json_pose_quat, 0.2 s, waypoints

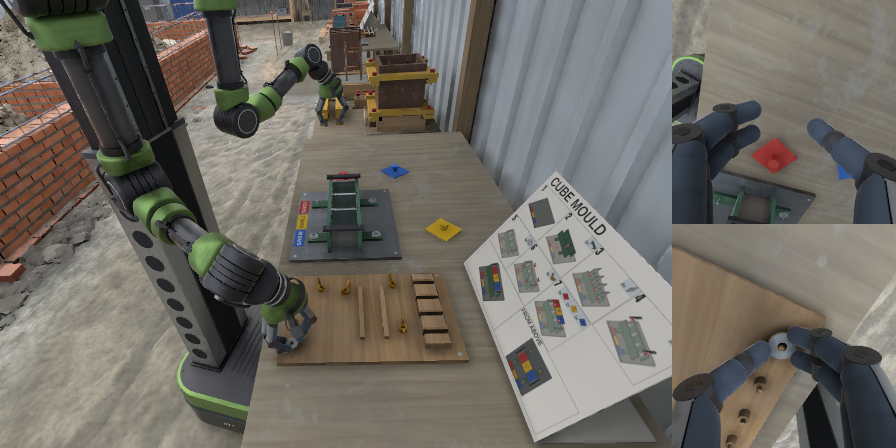R 401 -323 887, -2 -2 -100, -71 -70 3, 14, tips 0 -20 146, 12 11 147, -12 12 147. L 254 528 1013, 0 0 -100, 87 50 0, 39, tips 0 29 145, 12 -27 147, -12 -28 147. Base. Camera 637 -702 1500, -25 76 -60, 96 27 -6
{"right": {"position": [0.401, -0.323, 0.887], "rotation": [0.015, 0.923, -0.385, -0.007], "gripper": 0.014, "thumb": [0.000, -0.020, 0.146], "index": [0.012, 0.011, 0.147], "middle": [-0.012, 0.012, 0.147]}, "left": {"position": [0.254, 0.528, 1.013], "rotation": [0.001, 0.500, 0.866, -0.001], "gripper": 0.039, "thumb": [0.000, 0.029, 0.145], "index": [0.012, -0.027, 0.147], "middle": [-0.012, -0.028, 0.147]}, "base": [0.000, 0.000, 0.000]}

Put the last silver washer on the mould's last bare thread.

{"right": {"gripper": 0.010, "thumb": [0.000, -0.019, 0.146], "index": [0.012, 0.010, 0.147], "middle": [-0.012, 0.006, 0.147]}, "left": {"middle": [-0.012, -0.027, 0.147]}}
